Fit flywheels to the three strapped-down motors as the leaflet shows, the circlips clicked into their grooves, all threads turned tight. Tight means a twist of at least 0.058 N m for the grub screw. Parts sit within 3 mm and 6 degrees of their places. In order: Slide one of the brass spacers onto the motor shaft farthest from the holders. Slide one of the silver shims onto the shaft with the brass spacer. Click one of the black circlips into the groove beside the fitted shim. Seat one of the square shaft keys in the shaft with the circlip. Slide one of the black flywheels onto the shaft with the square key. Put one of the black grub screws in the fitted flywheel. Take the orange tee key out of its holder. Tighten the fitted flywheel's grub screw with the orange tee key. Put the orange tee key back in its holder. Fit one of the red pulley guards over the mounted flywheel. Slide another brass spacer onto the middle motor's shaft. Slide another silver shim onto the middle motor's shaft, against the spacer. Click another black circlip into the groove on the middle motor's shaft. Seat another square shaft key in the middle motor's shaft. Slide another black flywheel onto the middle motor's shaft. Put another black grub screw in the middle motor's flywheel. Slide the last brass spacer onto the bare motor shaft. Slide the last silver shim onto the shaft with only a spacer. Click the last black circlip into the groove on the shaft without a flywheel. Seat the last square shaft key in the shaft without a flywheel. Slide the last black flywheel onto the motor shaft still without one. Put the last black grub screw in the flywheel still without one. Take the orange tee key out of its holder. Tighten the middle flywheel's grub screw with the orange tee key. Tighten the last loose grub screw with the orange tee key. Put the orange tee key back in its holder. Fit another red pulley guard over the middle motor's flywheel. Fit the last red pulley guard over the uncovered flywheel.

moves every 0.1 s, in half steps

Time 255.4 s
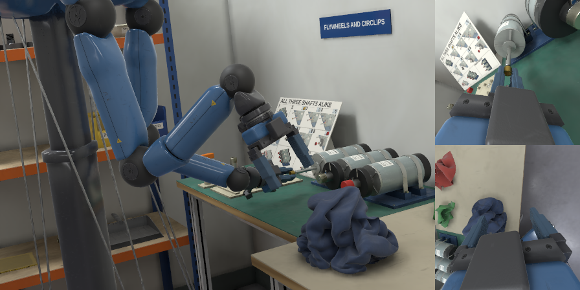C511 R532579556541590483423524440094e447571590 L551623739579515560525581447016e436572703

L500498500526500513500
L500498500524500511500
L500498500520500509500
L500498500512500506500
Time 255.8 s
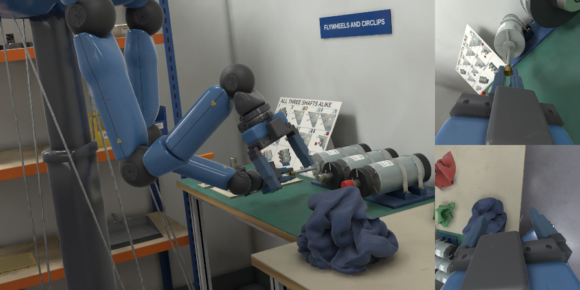C511 R532579556541590483423524440094e447571590 L551622739578510562517591463016e438573704

L500498502506500504500
L500500500504500502500
L500500500
hold
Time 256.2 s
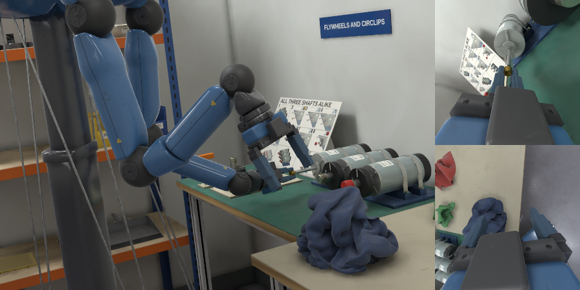C511 R532579556541590483423524440094e447571590 L551622739578509562516593466016e439573704

hold
hold
L506500504
L512500508
L514500508
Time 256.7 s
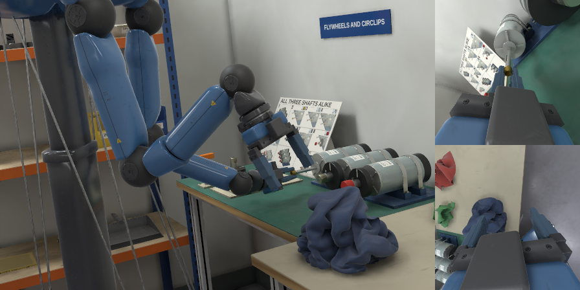C511 R532579556541590483423524440094e447571590 L552622740578509562516593466016e440573704

L512500506
hold
hold
hold
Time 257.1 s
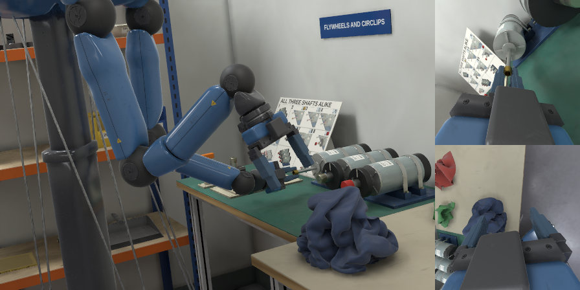C511 R532579556541590483423524440094e447571590 L554622741578509562516593466016e441573703

L516500507
L535500517
L545500521
L547500520
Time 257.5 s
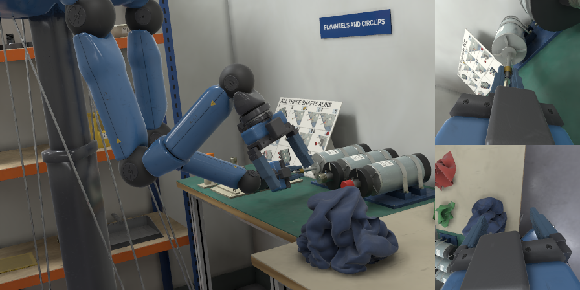C511 R532579556541590483423524440094e447571590 L560622743577509563516593466016e448573703

L547500520
L543500521
L535500517
L526500511
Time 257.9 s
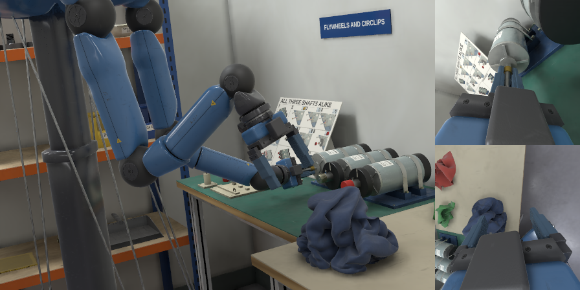C511 R532579556541590483423524440094e447571590 L569622748578509562516593466017e457573704

L518500507
L514500506
L510500504
hold
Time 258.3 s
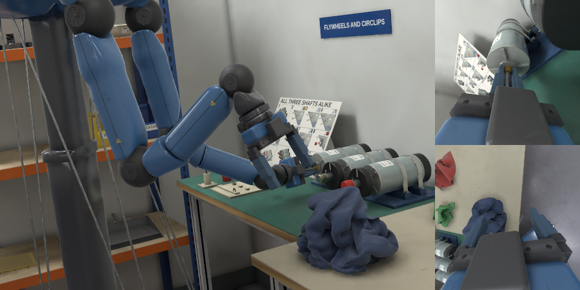C511 R532579556541590484423524440094e447571590 L571622749577510562516593466017e460572705

hold
L502500502
L500500500500498500514
hold
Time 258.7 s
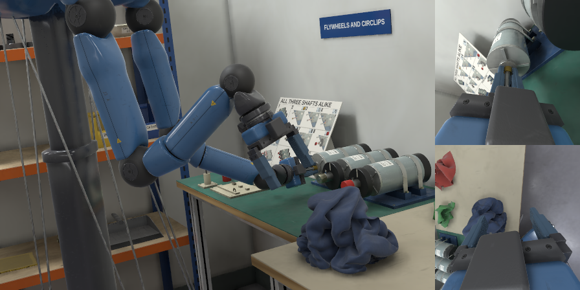C511 R532579556541590483423524440094e447571590 L571622749577510563516593466017e460572705

hold
hold
hold
hold
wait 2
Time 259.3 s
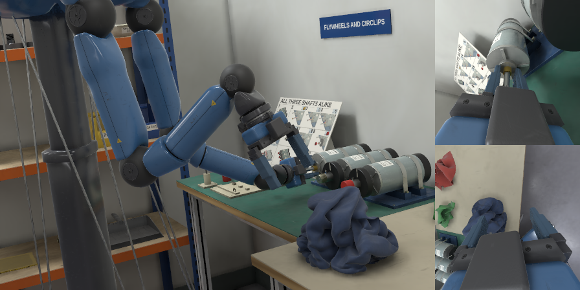C511 R532579556541590483423524440094e447571590 L572622749577510563516593466031e460572705

L480500491
L461500481
L453500480
L451498478
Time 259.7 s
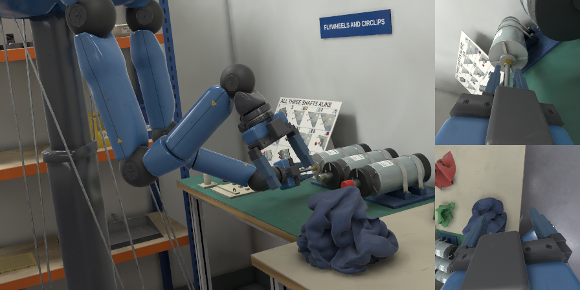C511 R532579556541590483423524440094e447571590 L565622746577510563516593466031e453573704

L451498478
L453498480498500498500
L451494482490498492500
L449486486480494487500
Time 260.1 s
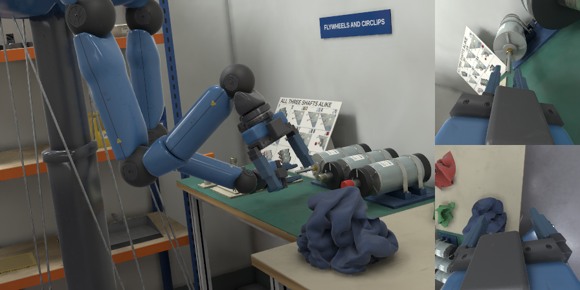C511 R532579556541590483423524440094e447571590 L554622741577510563518591463031e441573703

L450468500459484473500
L454454516441474462500
L461454527433468458500
L467460533431464458500
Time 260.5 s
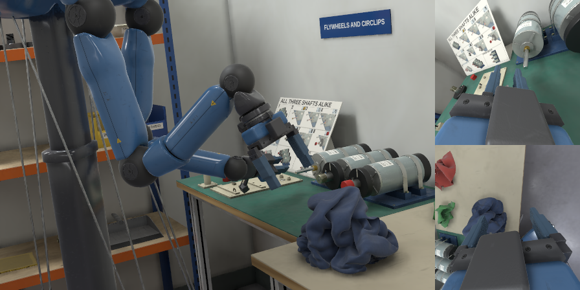C511 R532579556541590483423524440094e447571590 L544613743569519570547561437031e430571704

L473468537431462458500
L479476539433462458500
L481484543433458458500
L485490545433458458500
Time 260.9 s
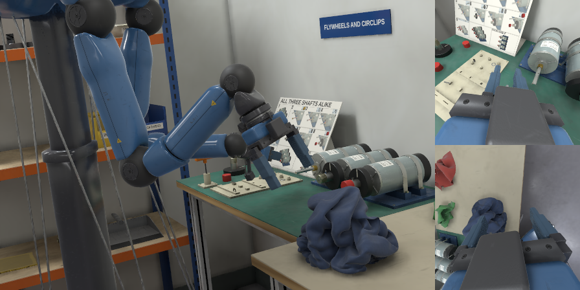C511 R532579556541590483423524440094e447571590 L538608752556538574578505438031e428571701

L491496544435456460500
L497500544435456460500
L501506544435456458500
L503510544435456460500
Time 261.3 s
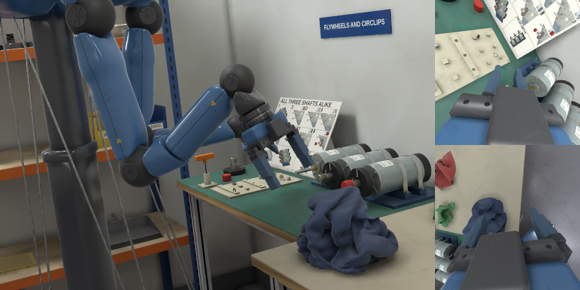C511 R532579556541590484423524440094e447571590 L538608762547558566586454478031e434572699

L505516542435458460500
L511518542435458460500
L513522540433460460500
L517524539431460460500
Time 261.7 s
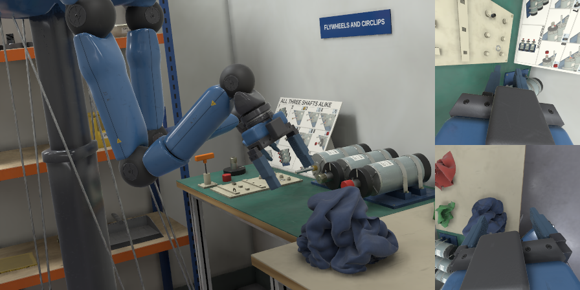C511 R532579556541590484423524440094e447571590 L540612772549573547566433535031e444573700

L519528537429462462500
L521530537429464464500
L523534537427464466500
L525538535425466470500
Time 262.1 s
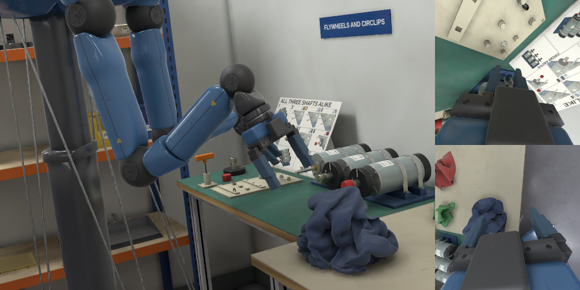C511 R532579556541590484423524440094e447571590 L545619780561577520532453583031e455573710

L523540529431472476500
L519538523439478482500
L512532514456484489500
L506524506472490495500
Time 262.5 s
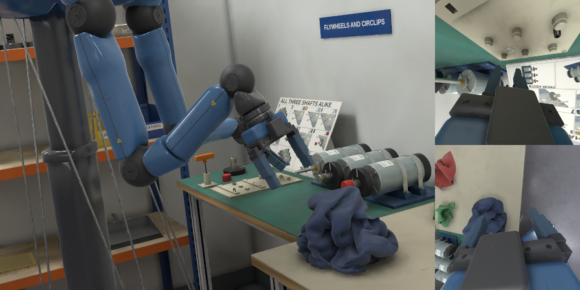C511 R532579556541590483423524440094e447571590 L549628786570571497511493599031e463570723

L502520500486494498500
L500514500496498500500
L500510498
L500506500
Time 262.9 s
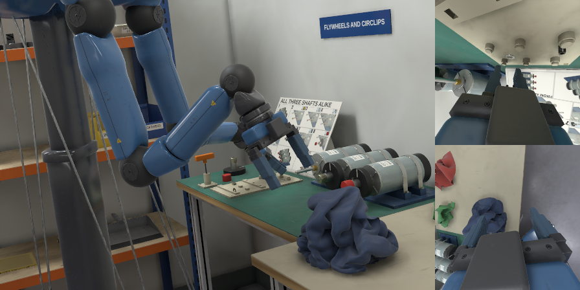C511 R532579556541590484423524440094e447571590 L549631786571571494508500600031e464569726

hold
hold
hold
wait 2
L500514500
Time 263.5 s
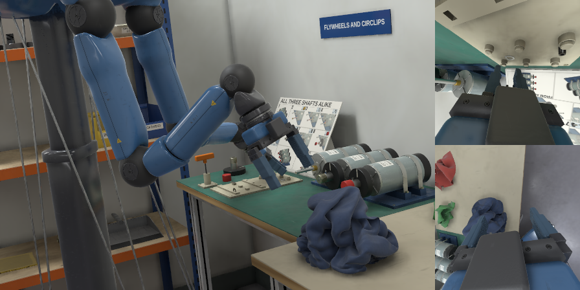C511 R532579556541590483423524440094e447571590 L549632786571571494508500600031e464569726

L500526500
L500524500
L500516500
L500508500
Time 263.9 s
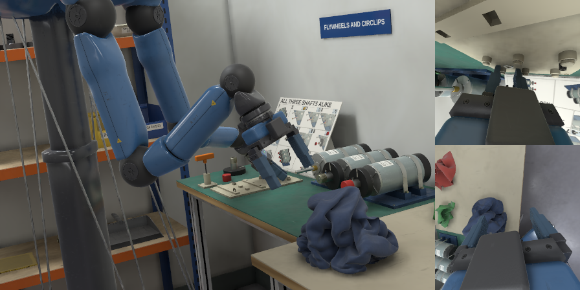C511 R532579556541590483423524440094e447571590 L549637786571571494508500600031e465569727

hold
hold
L500502500500500500485
hold
hold
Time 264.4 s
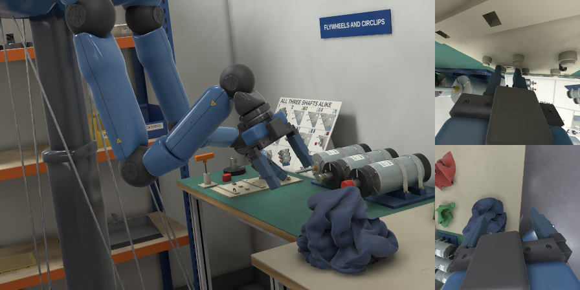C511 R532579556541590483423524440094e447571590 L549637786571571494508500600021e465568727

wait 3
L500502500500500500495
hold
hold
L500484500502502500500
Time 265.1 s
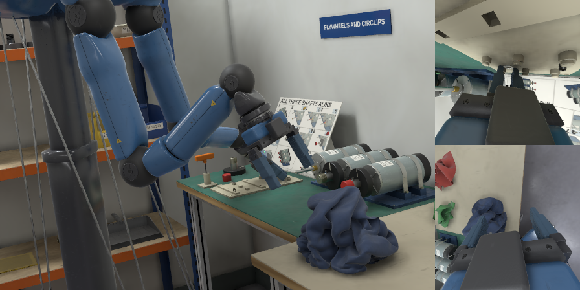C511 R532579556541590483423524440094e447571590 L549637786571570494508500600020e465568727

L500466496510506502500
L497460480532518503500
L495464462552534506500
L490474450562544512500
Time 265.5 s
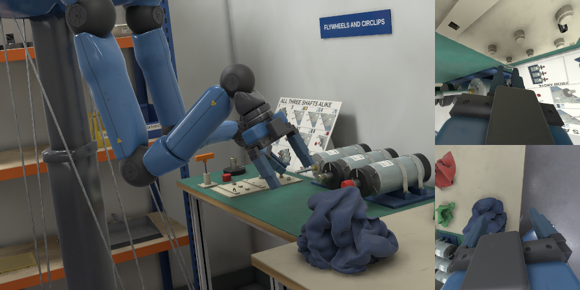C511 R532579556541590483423524440094e447571590 L548629780567574503527472592020e461571719

L490486444567550518500
L492494446565552522500
L492496448563554524500
L490498452561556524500
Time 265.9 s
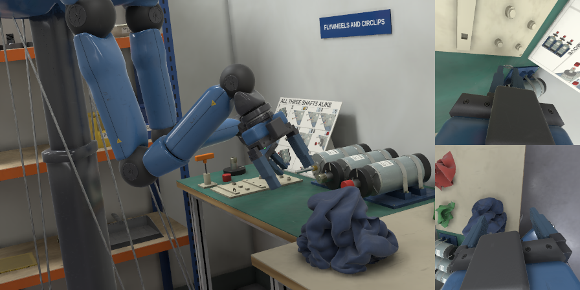C511 R532579556541590483423524440094e447571590 L546627768558580516565443550020e453573707

L490498452561556524500
L492498452559556526500
L492496454559556526500
L494496454557558526500
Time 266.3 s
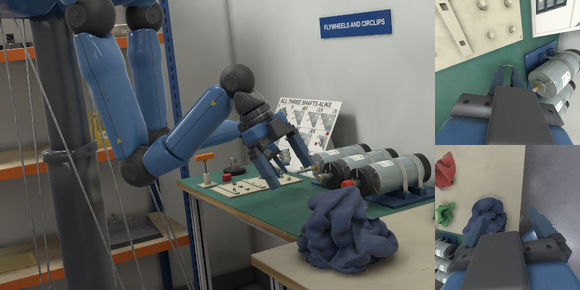C511 R532579556541590483423524440094e447571590 L544626758551580530586450489020e446573702

L494496454557558528500
L494496452555558528500
L496496450555560528500
L498496448555560526500
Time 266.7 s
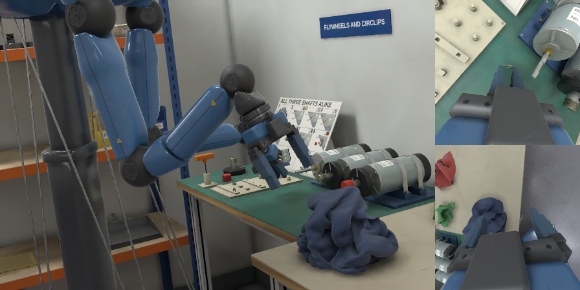C511 R532579556541590483423524440094e447571590 L544625747551576541575485435020e439573700

L500494446553558524500
L504494450545552523500
L511496458537542517500
L519498477526528511500
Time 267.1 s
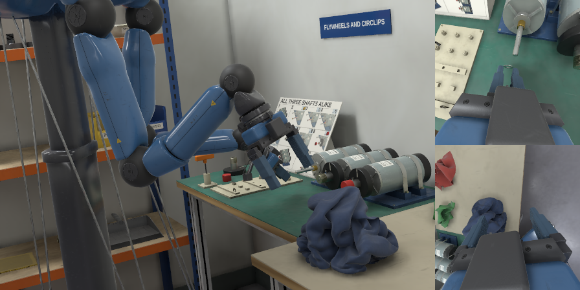C511 R532579556541590483423524440094e447571590 L545624737555569546546521414020e434572702

L524500495516516507500
L522498503
L514500506502502500500
L508500504
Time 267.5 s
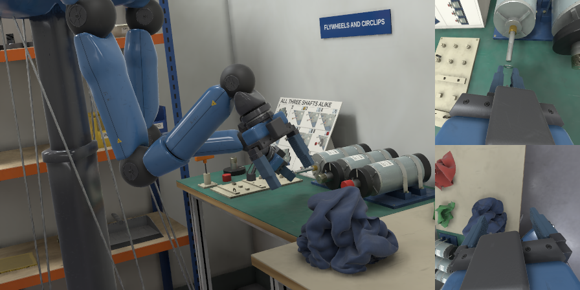C511 R532579556541590483423524440094e447571590 L549624737556568547541526413020e437572702

L504498502
hold
hold
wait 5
L506498504
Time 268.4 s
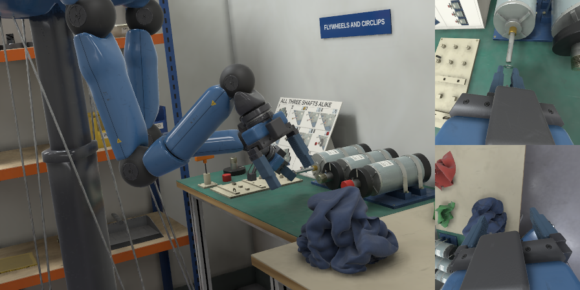C511 R532579556541590483423524440094e447571590 L550624737556568547541526413020e438573702

L512498508
L512498508
L510500506
hold
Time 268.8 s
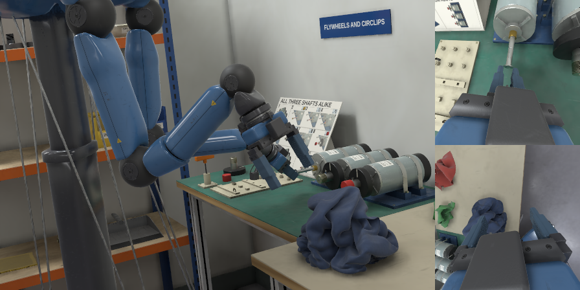C511 R532579556541590483423524440094e447571590 L552624739556568547541526413020e440573703

hold
hold
L520498509
L541498519
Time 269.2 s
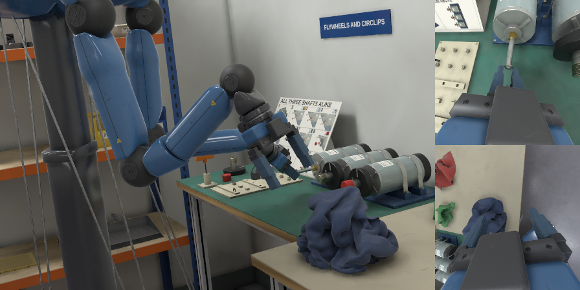C511 R532579556541590483423524440094e447571590 L554624740556568547541526413020e442573703

L549498522
L551500522
L543500521
L533498515
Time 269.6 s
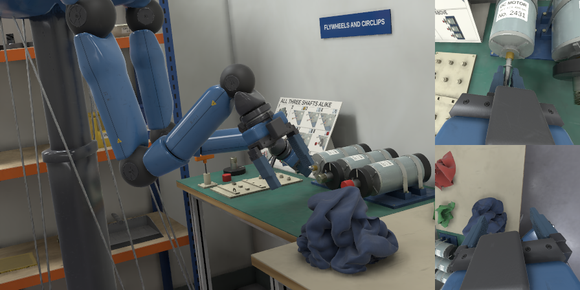C511 R532579556541590483423524440094e447571590 L565624745556568547541526413020e453573704

L520498509
L512498506
L506500502
L506498502
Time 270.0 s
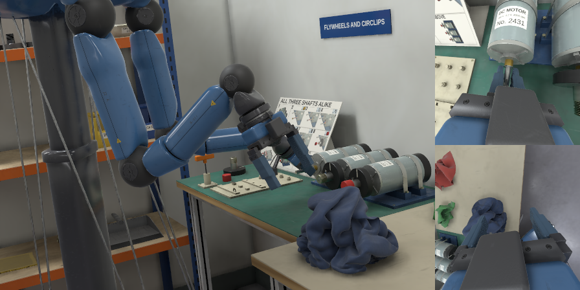C511 R532579556541590484423524440094e447571590 L567624746556568547541526413020e457573705

hold
hold
L502498500
L500498500500500500512
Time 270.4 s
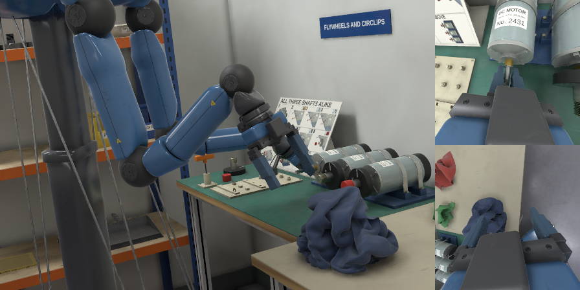C511 R532579556541590483423524440094e447571590 L567624746556568547541526413020e457573705

hold
hold
hold
L500500500
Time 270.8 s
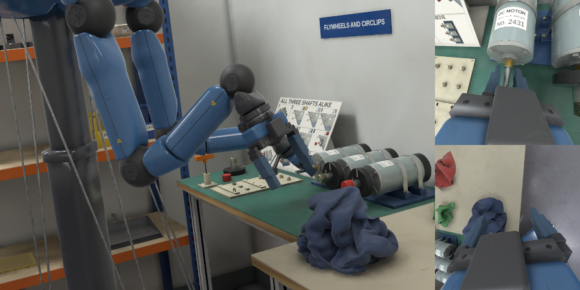C511 R532579556541590483423524440094e447571590 L568624746556568547541526413032e457573705

hold
hold
hold
L488486490
L477472481498498500500
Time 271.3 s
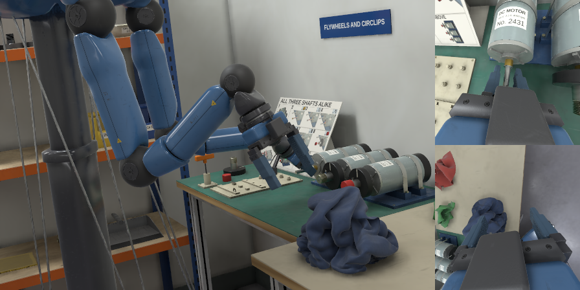C511 R532579556541590483423524440094e447571590 L567623745556569547541526413032e455573705

L469454481492488500500
L460442487484474501482
L436446502474458501500
L415458519464444503500
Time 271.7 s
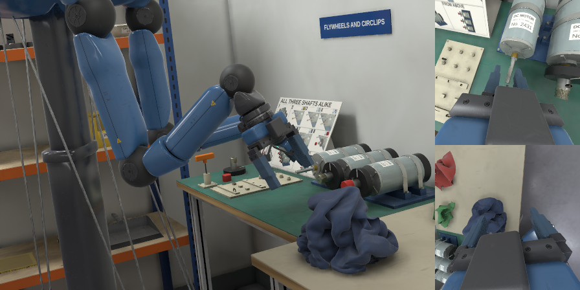C511 R532579556541590483423524440094e447571590 L556612743547574548557516419032e450573704

L401478529458434503500
L397496535458428503500
L397508537458426503500
L399518533458426503500
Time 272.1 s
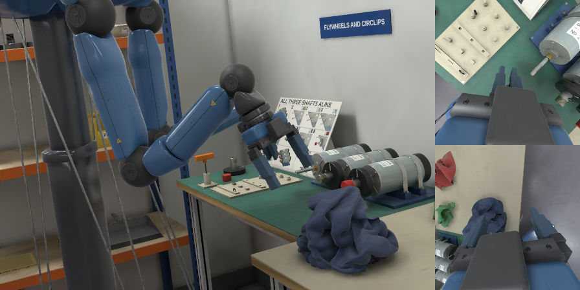C511 R532579556541590484423524440094e447571590 L534609750522589539590496457014e447573703

L397526533458426503500
L399530533460426503500
L401540531462430503500
L407548529466436503500
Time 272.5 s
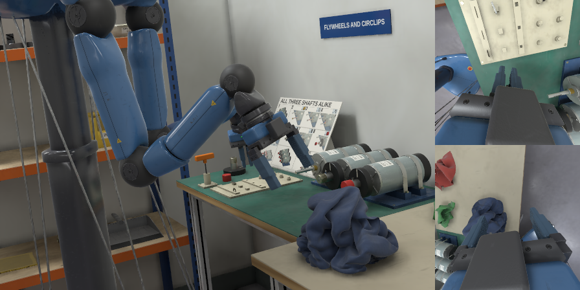C511 R532579556541590484423524440094e447571590 L512617757505599516599493513014e446573701

L431552522474452505500
L452552516480466505500
L474542509488480502500
L490532504494490500500
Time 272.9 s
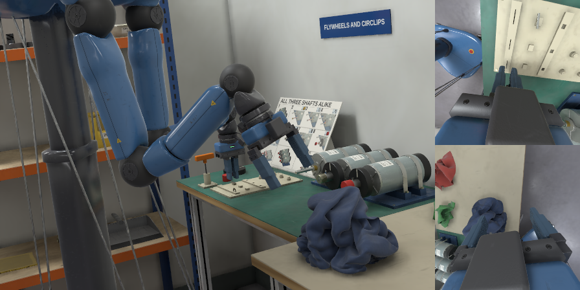C511 R532579556541590483423524440094e447571590 L501627760500600501591500540014e447573701

L498522500498494500500
L500512500
L500508500
L500506500
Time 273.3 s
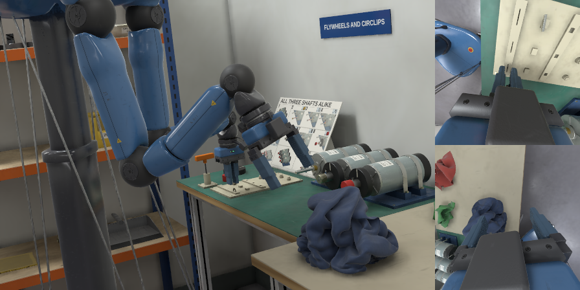C511 R532579556541590483423524440094e447571590 L501631760500600500590500543014e447573701

hold
hold
hold
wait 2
L500510500
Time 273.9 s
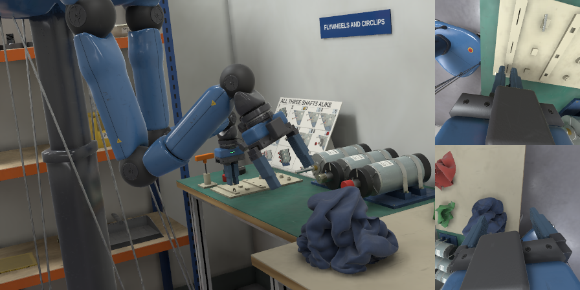C511 R532579556541590483423524440094e447571590 L501631760500600500590500543014e447573701

L500520502
L500520502
L500514500
hold
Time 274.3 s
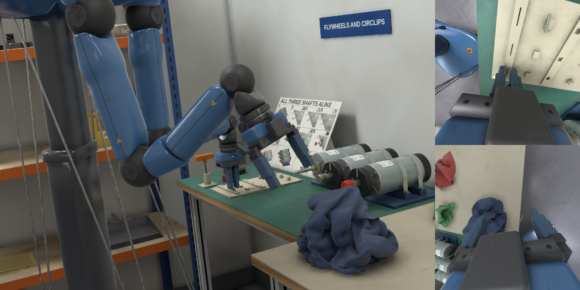C511 R532579556541590483423524440094e447571590 L501635761500600500590500543014e447573702

hold
L500500500500502500486
hold
hold
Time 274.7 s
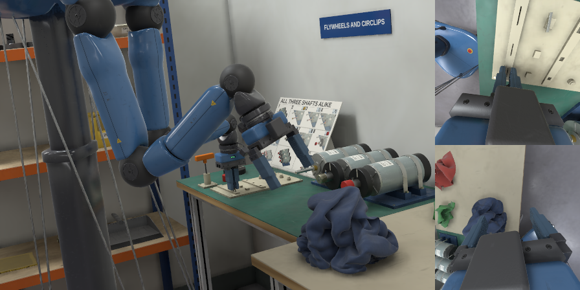C511 R532579556541590483423524440094e447571590 L501636760500600500591500542004e447573701

hold
hold
hold
L502480502502498498500
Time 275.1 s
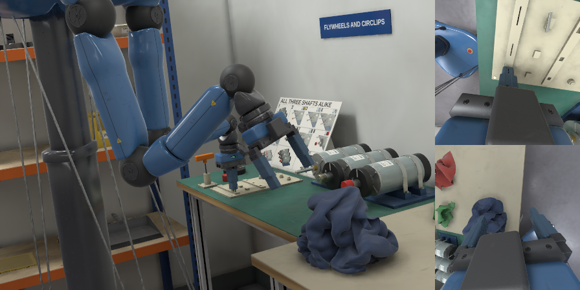C511 R532579556541590483423524440094e447571590 L501636760500600500591500542000e447573702

L510458502506498496500
L542448505508502492500
L576448505510506490500
L602452505508504490500
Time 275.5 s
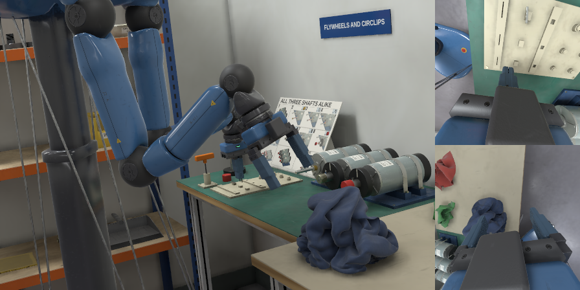C511 R532579556541590483423524440094e447571590 L510625761506600506591492541000e449573703

L616458500504502492500
L622464494500500494500
L620466488498498496500
L617464482498496496500
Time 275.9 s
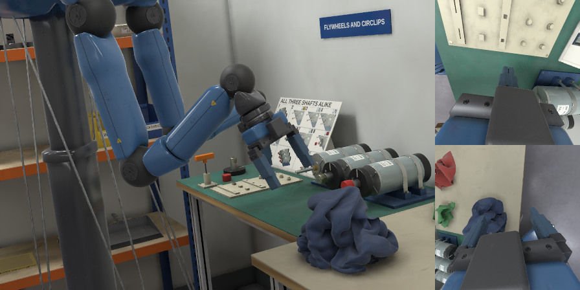C511 R532579556541590483423524440094e447571590 L536617760510599507591488540000e464571713

L615462476498496496500
L609464468496498500500
L601470461496498502500
L581484459494500504500
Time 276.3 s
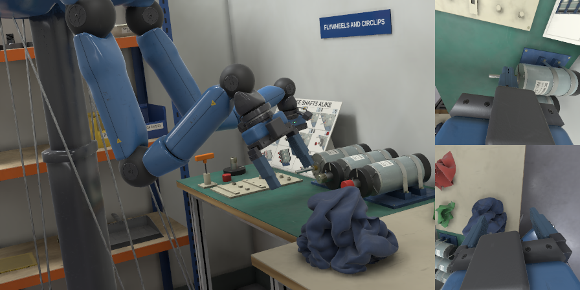C511 R532579556541590483423524440094e447571590 L561609753510599505590489543000e483565719

L555498462494502508500
L527514475494502512500
L508524488494500512500
L500522496496500506500
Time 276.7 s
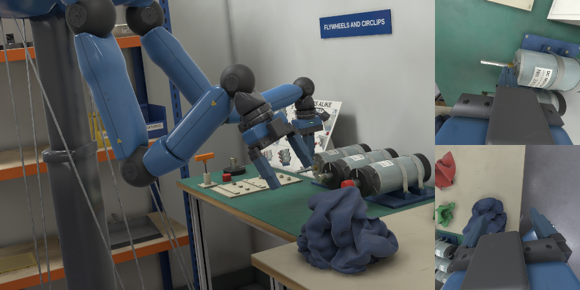C511 R532579556541590483423524440094e447571590 L569612747501600501590499543000e493560720

L498516500498500502500
L498510500
L500504500
L500502500
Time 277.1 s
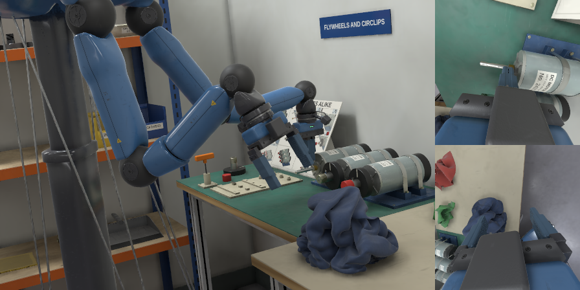C511 R532579556541590483423524440094e447571590 L569615747500600500590500543000e494560720

hold
hold
hold
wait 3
L498502500496500506500
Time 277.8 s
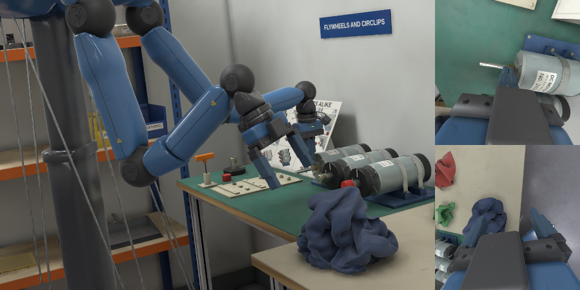C511 R532579556541590483423524440094e447571590 L568615747499600499590501543000e494560720

L498504502494500512500
L500506502494500512500
L500508500496500510500
L502506502
